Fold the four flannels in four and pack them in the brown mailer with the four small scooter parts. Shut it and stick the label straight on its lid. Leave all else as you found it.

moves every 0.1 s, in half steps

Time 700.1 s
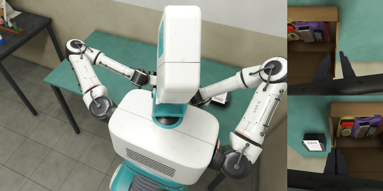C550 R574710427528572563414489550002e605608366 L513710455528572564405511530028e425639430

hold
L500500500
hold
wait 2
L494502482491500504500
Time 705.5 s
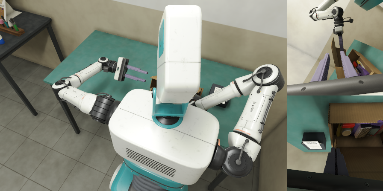C550 R573715425532561572414488549002e608624375 L504694445592500460475578443034e404680409

L513498497
L527498492e508522500
L533498489500500500497e511530496
L534498488498500501500e513530497
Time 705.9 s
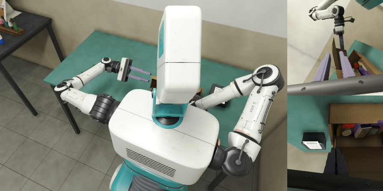C550 R573715425532561572414488549002e608624375 L509693443591500460475578443028e406684408

L531496489498500501496e513528497
L529498490e513526497
L517498496e509516498
hold
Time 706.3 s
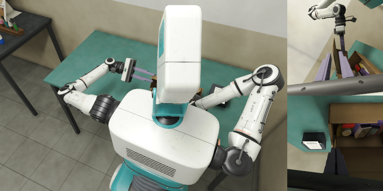C550 R573715425532561572414488549002e608624375 L514693441591500460475578442024e408689408

L500500500
L500500500500500500495
hold
L500500500500500500495
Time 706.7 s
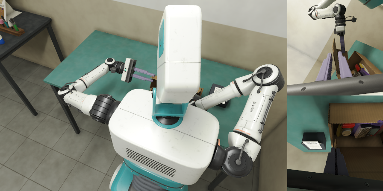C550 R573715425532561572414488549002e608624375 L514693441591500460475578442014e408689408

hold
L500500500500500500496
hold
L500500500500500500497
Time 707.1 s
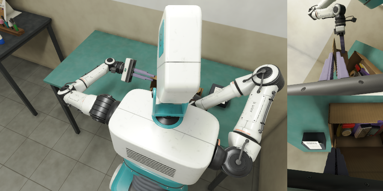C550 R573715425532561572414488549002e608624375 L514693441591500460475578442004e408689408

hold
L500502500500500500497
hold
hold
R504500501500500502513 L500502500498500500505
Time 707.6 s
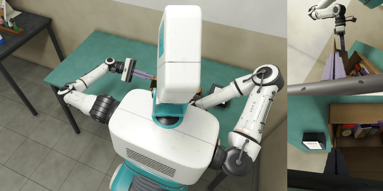C550 R573715425532561572414488549002e608624375 L514693441591500459475578443002e408689408

R506500499500500502524
R509500498
R505500495
R498502483493500502500 L500500502500500500500
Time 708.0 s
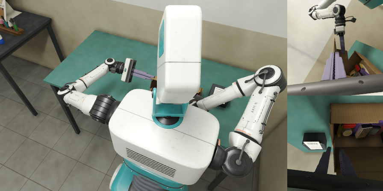C550 R574715424532562572414487549026e610624374 L514693441591500460475578442002e408689408

R489504471486500505500
R484504465484500508500
R487504470482500508500
R491504477482500508500
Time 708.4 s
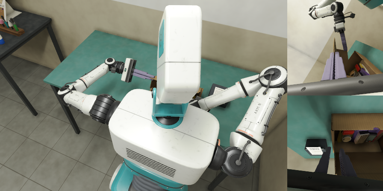C550 R572716418528571564414489550026e613623371 L514693441591500459474578442002e408689408

R494504484484500506500e512486482
R505502489486500507500e516486477
R515500489486500505500
R530498487488500505500
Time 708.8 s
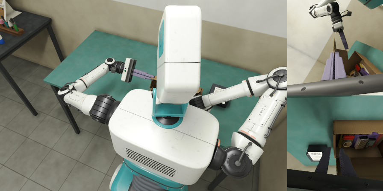C550 R573716415525579556415491551026e617620366 L514693441591500459474578442002e408689408

R541496485488500505500
R550494481488500505500
R550494479491500504500
R534496488493500502500e526494459
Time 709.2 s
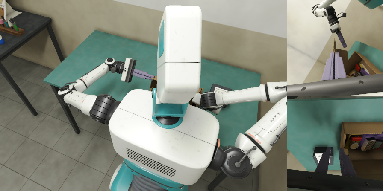C550 R583715411521584550415491552026e628619354 L514693441591500459474578442003e408689408

hold
hold
hold
R505476503497488497504 L500504498505500497500
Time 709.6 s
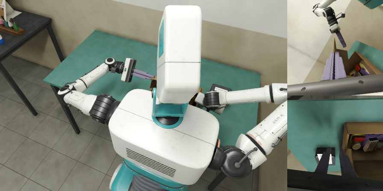C550 R584715410521585548415492552026e629618352 L514693441591500459474578442003e408689408

R510454509491474494507 L499508496512500495500e502514492
R512444511490470491500 L498512493521500491500e505526487
R509448513490470491510 L498514493526500488500e509534481
R507450512489468493500 L498514493528500486500e513538480
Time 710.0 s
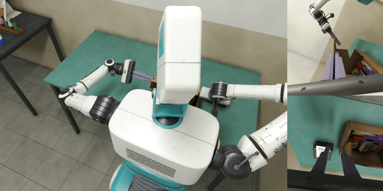C550 R586704412516587546406500534036e631613342 L513695440591500459479586453003e409693406

R508454510489468493504 L499514494530500487500e515538481
R506458510492470492500 L499516494532500485500e512530482
R504460509492470492503 L499516496535500484500e510524486
R504466509489468493500 L499516496537500484500
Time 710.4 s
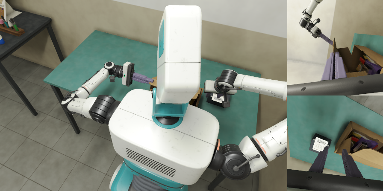C550 R587694414510590543401506511043e632612336 L513698438591500459489596474003e412700402

R504470509489468493503 L499516498537498484505
R504476507490468491500 L499518498537498482500
R502480507490470491503 L500518498537498482500
R502488507492470492500 L500518500539500485500
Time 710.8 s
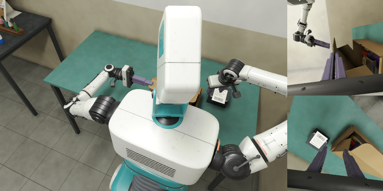C550 R588689416506593537402512487049e633613335 L512702438591499459501600500003e414704400

R501494506492468492507 L502518500539500485500
R497498505489470493500e495498513 L502518500537500484500
R492500508489470493506 L501518502537500482500
R483500512492468492500 L501518502537498482500
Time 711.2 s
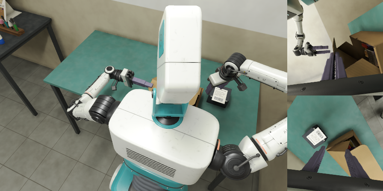C550 R587688417503595531408515463062e632613338 L513706438591500459513595527004e417708398

R472502514492468492506 L503516505537498484500
R463504516490470491500 L503516505537498484500
R454504520490470491507 L503516505537500484500
R447504522489470493500 L504514507535500484500
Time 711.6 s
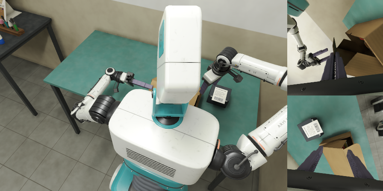C550 R580688421502597525421517441075e627612348 L513709439591500459523583551004e421712397

R441506525491470494506 L504512507534500486500
R436508526491470494500 L504512507532498485500e510506500
R430508526491470494506 L503512505532498487500
R426510527492470492500 L504510507532500487500
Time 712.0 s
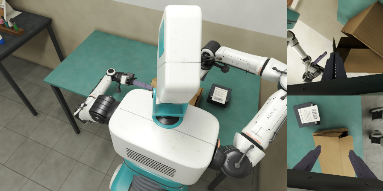C550 R566690427502598518437515424087e616613361 L514712440591500460531566569003e424713398

R423514529492470492507e428506561 L504510507530500487500
R421516530491468494500e424512558 L503510505525500490500
R424516527491472494500 L501508502520500493500
R451510515495482497500 L501504502512500495500
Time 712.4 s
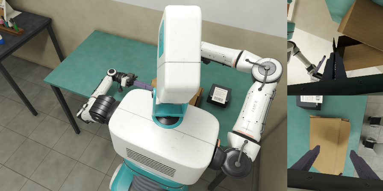C550 R549693433505599511457512411094e600616374 L514714442591500459536549579003e427715398

R484504506
hold
R502500500
R500504500500502500497
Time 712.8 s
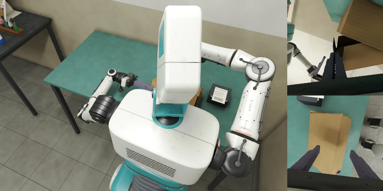C550 R547694433505599511460512409094e598617375 L514714442591499459536548580003e428715398

R502528500502502499500
R501554502
R500562502504500499500
R500556502504500499495
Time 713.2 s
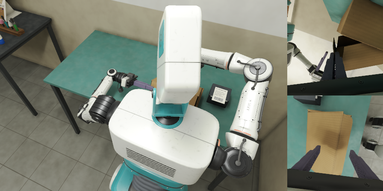C550 R547703434506599513459514410091e598620377 L514714442591499459536548580003e427715398

R502548500504502499500
R501540502504502499500
R500530502504500499500
R500520502505500497494
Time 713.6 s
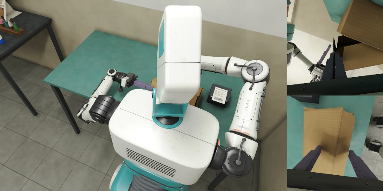C550 R547712434507599516459517411086e598623379 L514714442591499459536548580003e427715398

R501514502
R501508502504500499495
R501504502504500499500
R502504500502500499500
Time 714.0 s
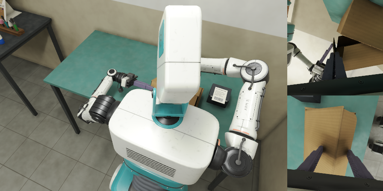C550 R547714435508598519459521411076e598623379 L514714442591500459536548580003e427715398

hold
R500504500500500500500
hold
hold
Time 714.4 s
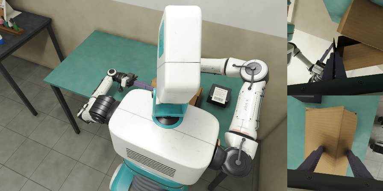C550 R547714435509598520459522412076e597622379 L514714442591499459536548580003e427715398

L500498498502500499510
R500502498
hold
L498498500502500500500
L485500505
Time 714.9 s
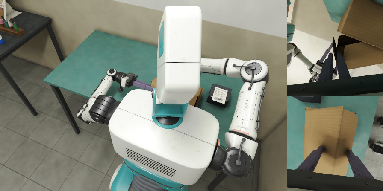C550 R547714435509598520459522411076e597623379 L514714441591500459536547580013e427715398

L471502511
L465502516
L465500516
L465500516
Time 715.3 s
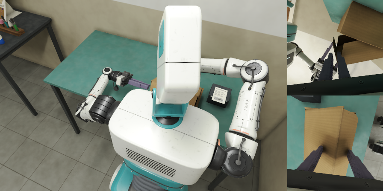C550 R547714435509598520459521411077e598623379 L506714445591500459536547581013e425713399

L469500517
L481500510
hold
hold
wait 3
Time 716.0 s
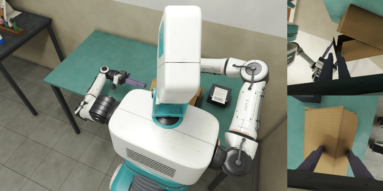C550 R547714435509598520459521411077e598623379 L503714446591500459536547581013e425712401

L502502500
hold
hold
hold
R503504503507502496494
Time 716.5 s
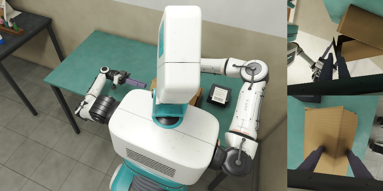C550 R547714435509598520459521411077e598623379 L503714446591500459536547580013e425712401

R503508505514502493500e484482496
R502508507516500494494e482480496
R502508507514500493500
R503508505514500491494
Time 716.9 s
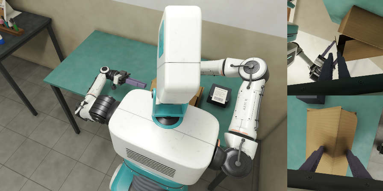C550 R547715436513595529460532414071e595619378 L503714446591500459536547580013e425712401

R503508505516500492500
R501508504516500494494
R501510502514500495500
R500510500509500496497
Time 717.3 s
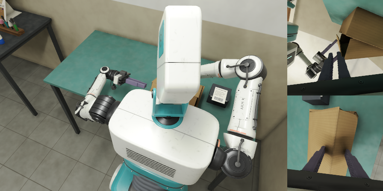C550 R548717436518590540462544419061e591617378 L503714446591500459536547580013e425712401

R500508500507500496500
hold
hold
hold
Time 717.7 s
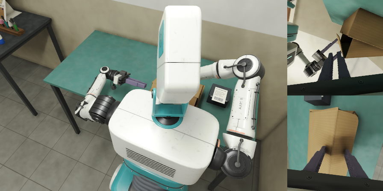C550 R548718436520588543463547420059e589616378 L503714446591500459536547580013e425712401

hold
L490492506512508503503
L481484512524516504506
L480480516530518505500
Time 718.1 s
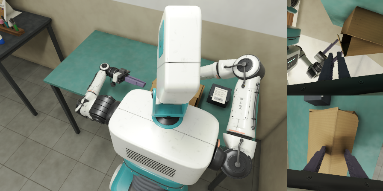C550 R548718436520588542463547420059e589616378 L501712448589505454540541582013e425710405

L482484516529518507509e501458548
L486484517529520507500e499450549
L487486520530520505500e501450548
L489488520530518505500e506454545
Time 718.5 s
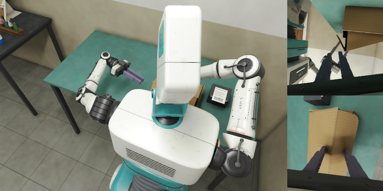C550 R548718436520588542463547420059e589616378 L498709451581520445551524583022e426700416

L491490519529518507505e509456539
L495490519529518507500e512456538
L499494522528518505503e514456536
L501498523528518505500e516458535
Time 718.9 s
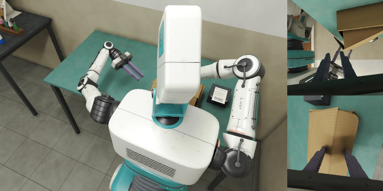C550 R548718436520588542463547420059e589616378 L496707456571536440562509578030e429690424

L503500523529518507506e517460531
L505502524529518507500e522462530
L509504525530518505506e524464528
L516504528530518505500e528464527
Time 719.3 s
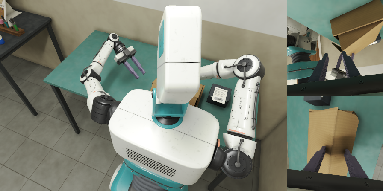C550 R548718436520588542463547420059e589616378 L497707461561552440572495569042e433682430

L521504534529518507505e537464527
L524504537529518507500e543466527
L526504537530518505506e541464524
L530504538530518505500e540462522
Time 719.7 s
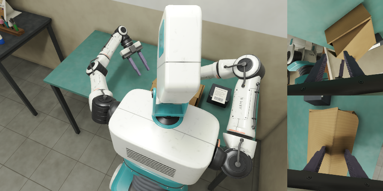C550 R548718436520588542463547420059e589616378 L502708468550567445582485556053e442674436

L532504538530518505506e540462520
L534504539529518507500e544466515
L534502537529518507505
L535504535530520505500
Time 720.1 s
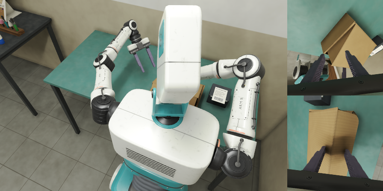C550 R548718436520588542463547420059e589616378 L509708477539580455589478539064e452666440

L533504533530520505506
L535504527530518505500
L536504523530518505508
L537504517530518505500
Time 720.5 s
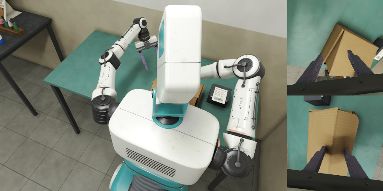C550 R548718436520588542463547420059e589616378 L517709483530590468595475520078e459663441

L540506512530518505507
L547510509530518505500
L554512505528518505508
L561514502527518506500
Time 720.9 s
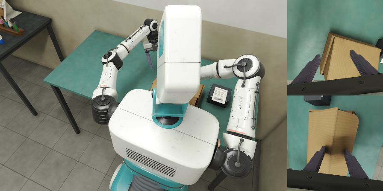C550 R548718436520588542463547420059e589616378 L527711485523596485597477501093e462663441

L564516501529518507507
L566516499530518505500e527498500
L564518499528518505507
L562518498528520505500
